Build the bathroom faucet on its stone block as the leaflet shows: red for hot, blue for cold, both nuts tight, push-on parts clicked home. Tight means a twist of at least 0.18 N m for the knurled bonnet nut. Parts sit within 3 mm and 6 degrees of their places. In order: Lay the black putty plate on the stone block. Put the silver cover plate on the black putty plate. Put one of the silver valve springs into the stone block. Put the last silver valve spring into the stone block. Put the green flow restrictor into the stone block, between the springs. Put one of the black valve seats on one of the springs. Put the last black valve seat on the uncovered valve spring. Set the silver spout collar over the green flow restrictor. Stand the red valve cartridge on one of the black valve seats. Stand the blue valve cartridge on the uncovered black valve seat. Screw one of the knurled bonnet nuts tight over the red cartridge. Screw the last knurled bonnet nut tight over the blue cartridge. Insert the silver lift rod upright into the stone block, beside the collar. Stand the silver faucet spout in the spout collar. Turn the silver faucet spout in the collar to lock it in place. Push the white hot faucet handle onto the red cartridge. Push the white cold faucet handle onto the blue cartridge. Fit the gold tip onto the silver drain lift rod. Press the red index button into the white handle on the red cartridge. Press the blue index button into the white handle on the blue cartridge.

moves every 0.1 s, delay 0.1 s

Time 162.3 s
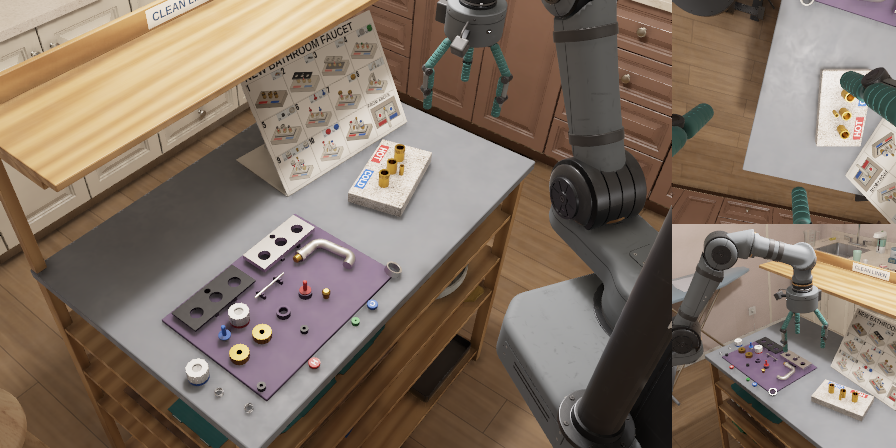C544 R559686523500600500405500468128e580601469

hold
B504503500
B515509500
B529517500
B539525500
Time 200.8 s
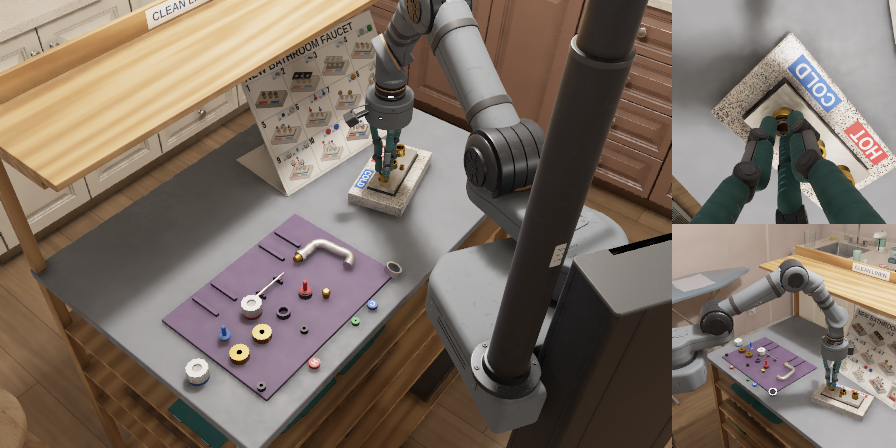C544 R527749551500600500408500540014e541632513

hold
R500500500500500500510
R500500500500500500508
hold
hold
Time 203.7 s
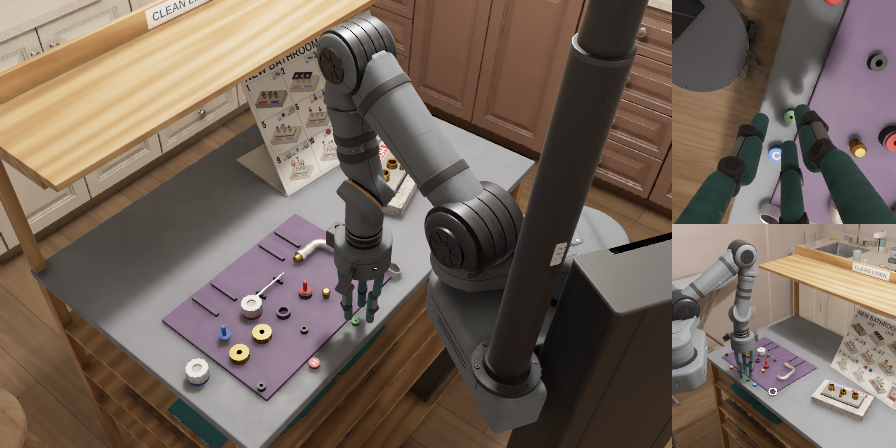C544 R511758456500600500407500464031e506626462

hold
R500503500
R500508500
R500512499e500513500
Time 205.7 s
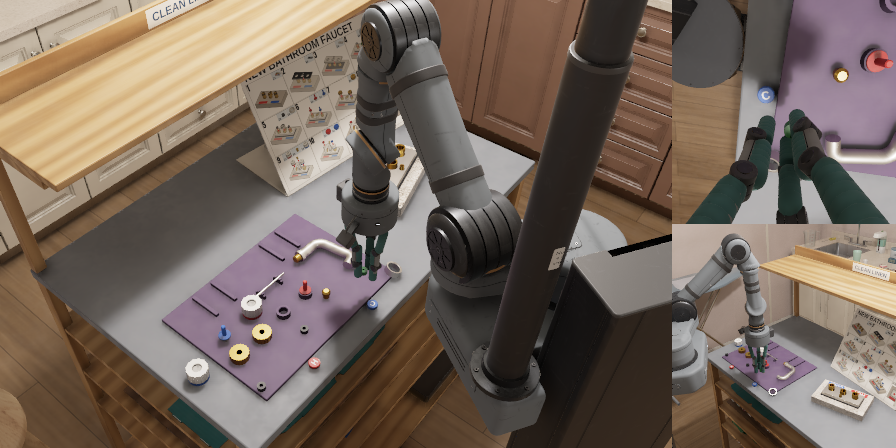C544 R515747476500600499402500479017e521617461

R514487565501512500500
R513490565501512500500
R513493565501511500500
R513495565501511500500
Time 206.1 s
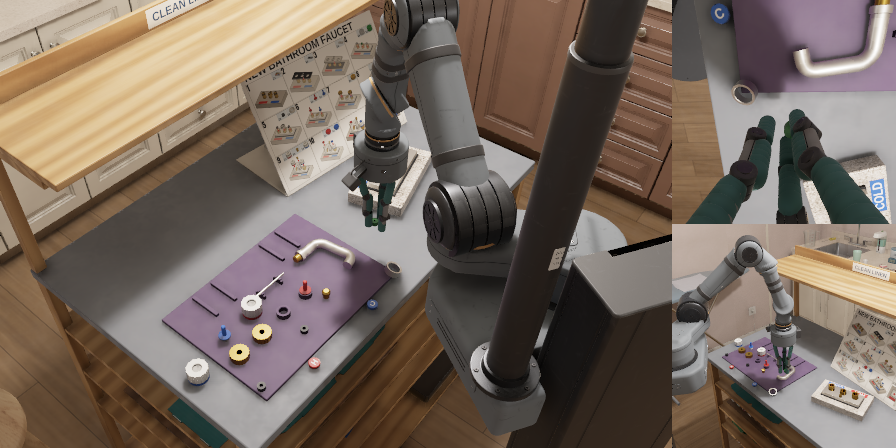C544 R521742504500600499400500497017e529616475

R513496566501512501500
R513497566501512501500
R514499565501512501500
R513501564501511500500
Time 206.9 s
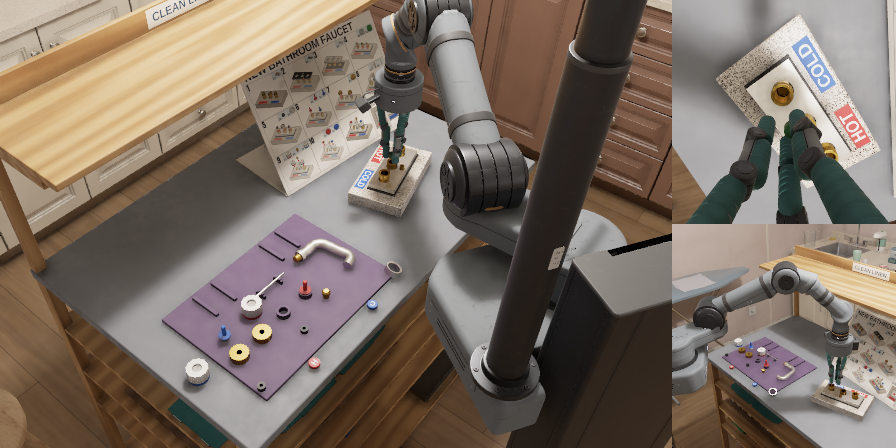C544 R532742557500600499405500531017e542636510

R501505510
hold
hold
hold
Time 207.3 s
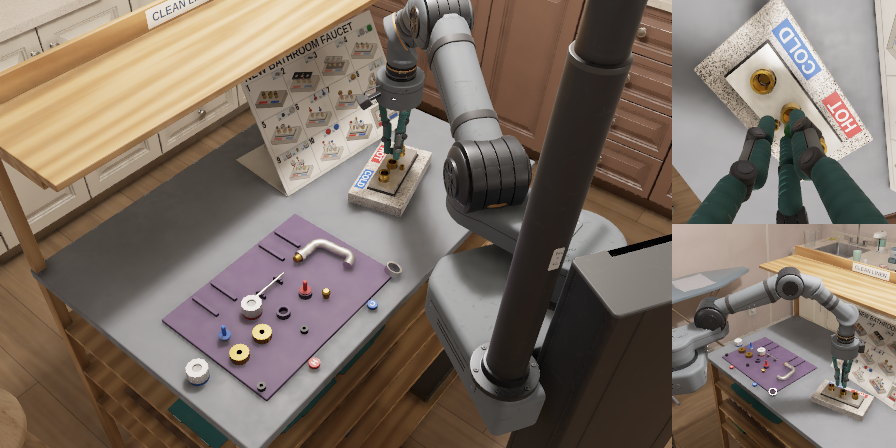C544 R533743560500600501405500531017e542638511

R500506500
R499512500
R499514501500501500500
R500513501
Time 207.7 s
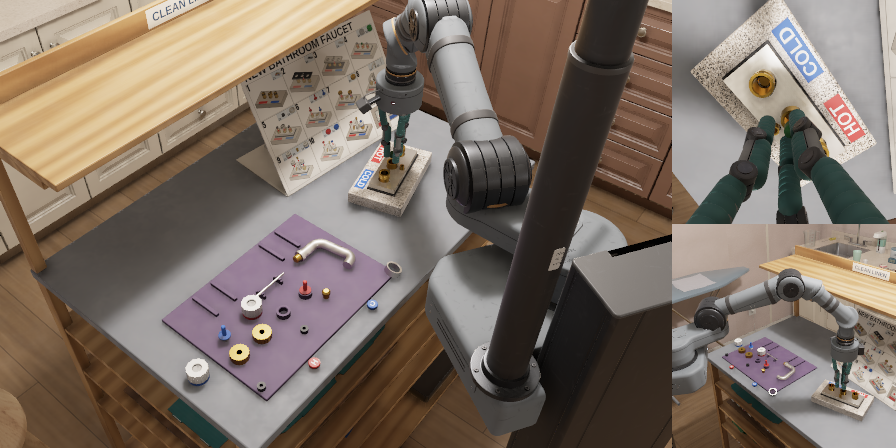C544 R532747560500600500405500532017e542640512

R500510500
R500508499
hold
R500501500
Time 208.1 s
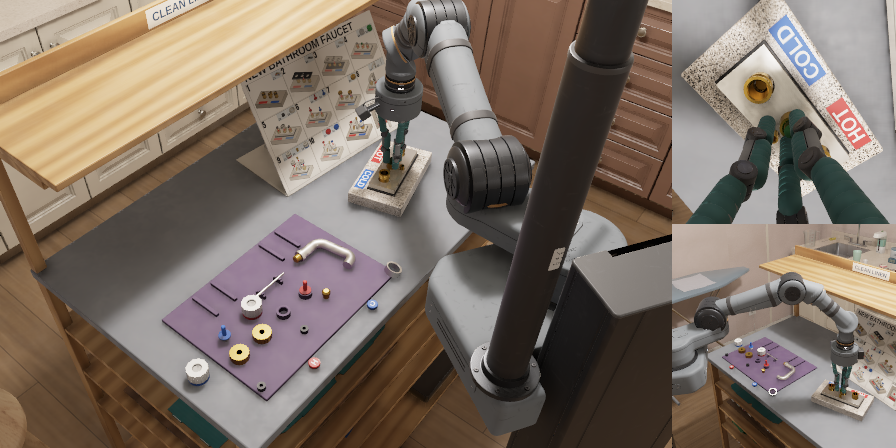C544 R533751560500600500405500532017e542643513

hold
hold
R500500500500500500510
hold
hold
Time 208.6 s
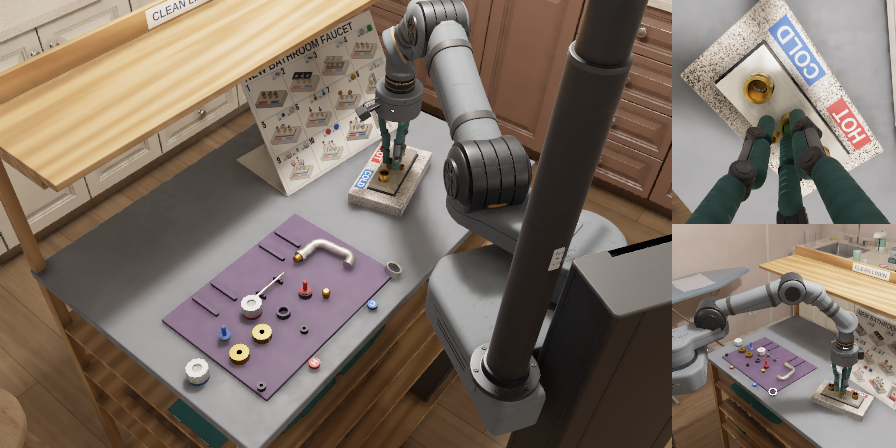C544 R532751560500600501405500532021e542643513

hold
R499497499
R498490496
R494487486
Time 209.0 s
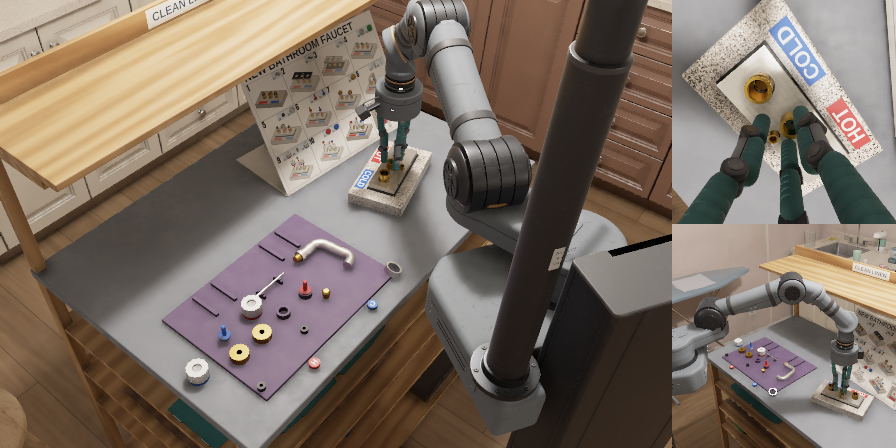C544 R532749559500600500405500532028e542641512

R488488471
R481491457
R476494447e479477465
R475497443e478481461
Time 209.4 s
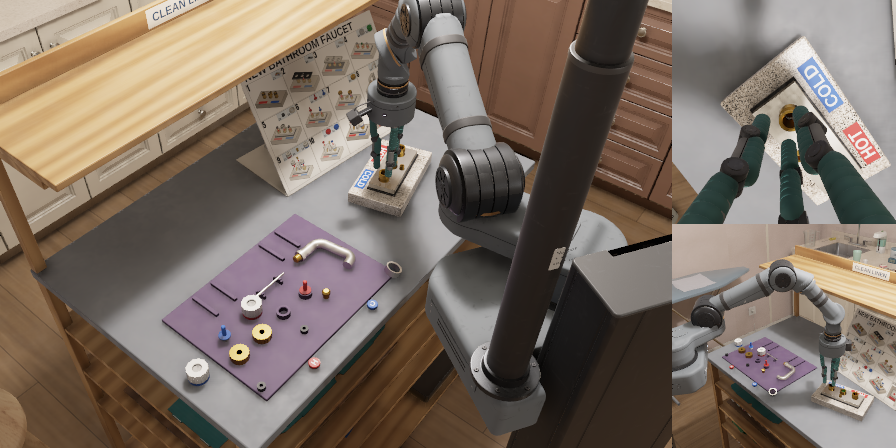C544 R526745546500600501405499532028e538633504

R475499442
R475500442
R475501442
R474503442
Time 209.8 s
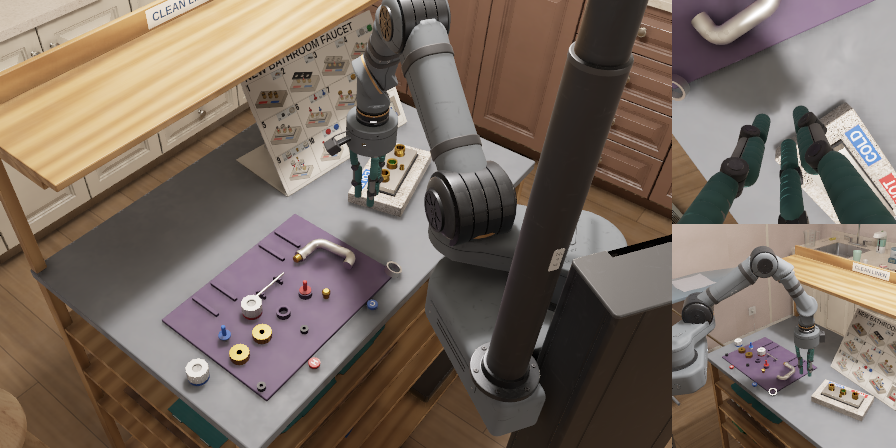C544 R515745521500600501405499532028e528625487

R474504442
R475504442
R475504443
R475505442
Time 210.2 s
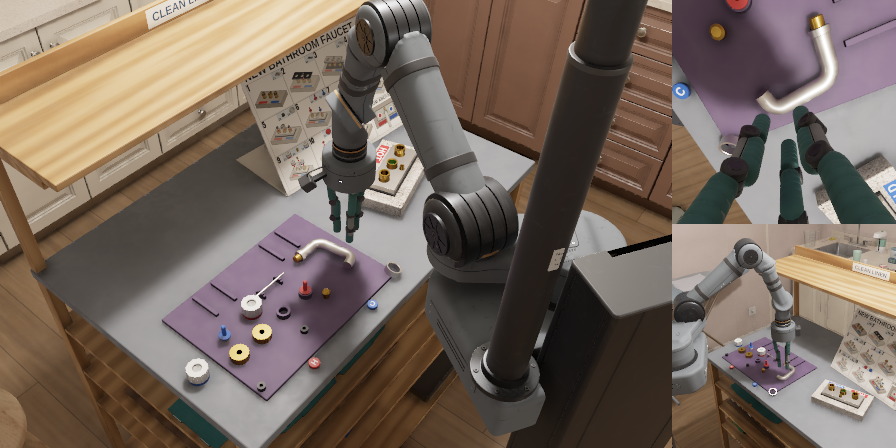C544 R504746495500600501405499532028e519621471

R475506442
R475508443499500500500
R475509443
R476510447
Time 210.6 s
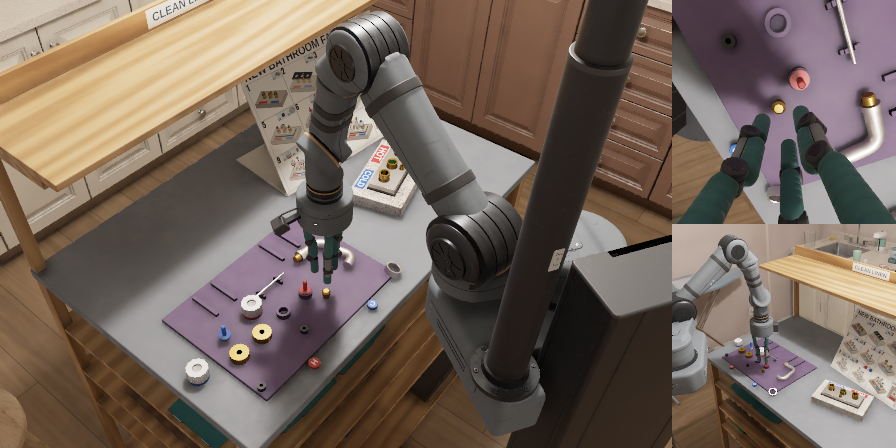C544 R493749470500600501405500532028e510621455

R479512453
R485513465
R490512478
R495509489
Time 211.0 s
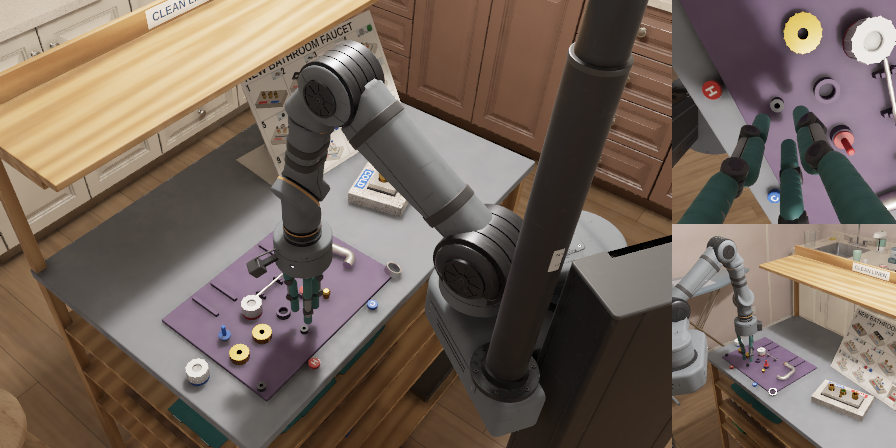C544 R484755452500600501405500532028e500625441

hold
hold
hold
hold
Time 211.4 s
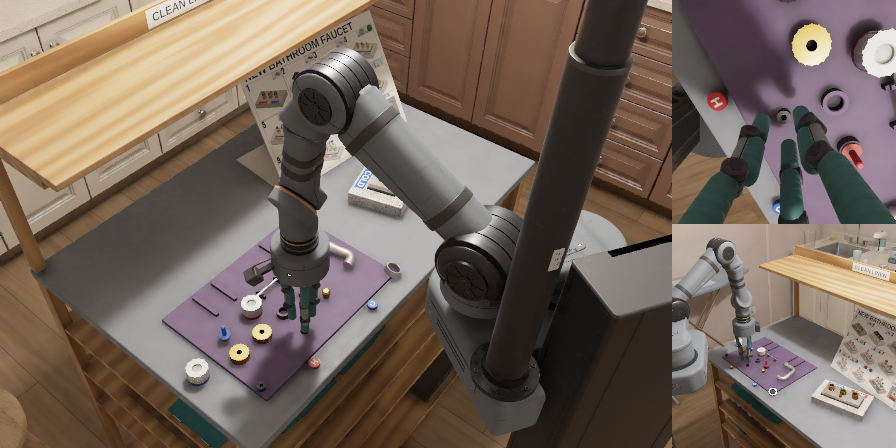C544 R484756451500600500405500532028e499626440

R500505500e501505499
R501510500
R501514500
R500515501
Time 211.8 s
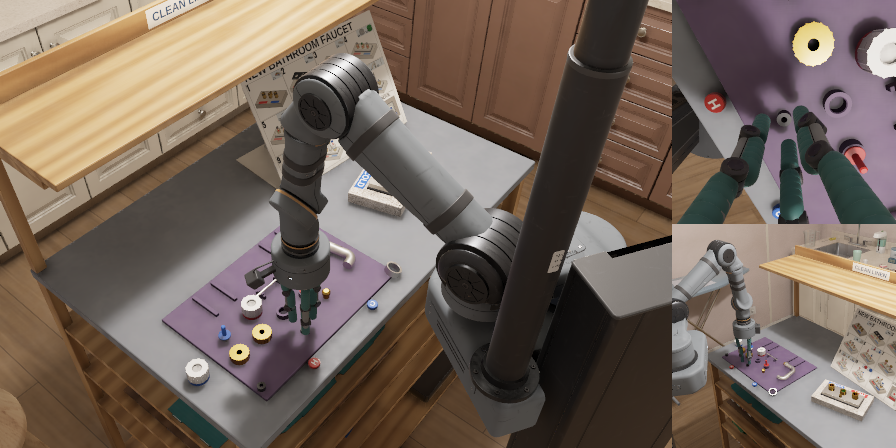C544 R484759451500600500405500532028e499628440

R500513501
R500509500500500500472
R500505499
hold
